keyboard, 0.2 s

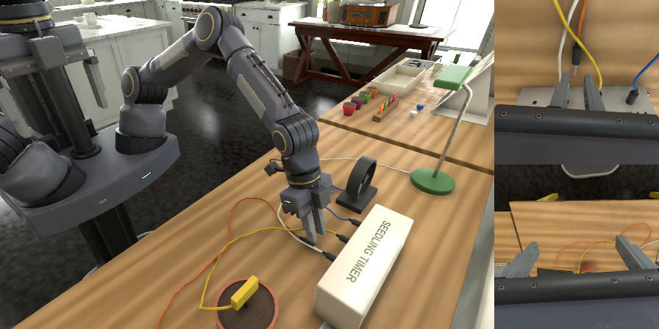R -291 180 408, 0 100 0, 60 0 80, 110. L 132 476 413, 22 94 -26, 76 0 65, 19. Base. Camera 529, -2 58 82, 100 3 0

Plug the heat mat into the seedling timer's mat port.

L> d6 f19 s6 x1
